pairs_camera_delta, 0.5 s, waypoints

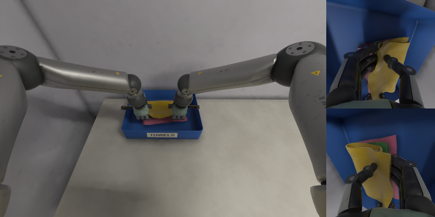R 82 22 772, -1 29 96, 1 96 -29, 14, tips 0 -17 145, 23 14 147, 0 15 147, -23 15 147. L -111 24 769, -1 29 96, -1 -96 29, 14, tips 0 16 145, 23 -15 147, 0 -15 146, -23 -15 146. Base. Head 0 48. Camera 666, 0 -67 -75

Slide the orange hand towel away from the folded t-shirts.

R: position x=-2 y=+3 z=-5 rotation rx=-3.9 ry=+0.0 rz=+0.0 grip=+10 thumb thumb_x=+0 thumb_y=-4 thumb_z=+0 index index_x=+0 index_y=+5 index_z=+0 middle middle_x=+0 middle_y=+4 middle_z=+0 ring ring_x=+0 ring_y=+4 ring_z=+0 | L: position x=+0 y=+4 z=-4 rotation rx=-4.3 ry=+0.0 rz=+0.0 grip=+13 thumb thumb_x=+0 thumb_y=+7 thumb_z=+0 index index_x=+0 index_y=-6 index_z=+0 middle middle_x=+0 middle_y=-6 middle_z=+0 ring ring_x=+0 ring_y=-6 ring_z=+0
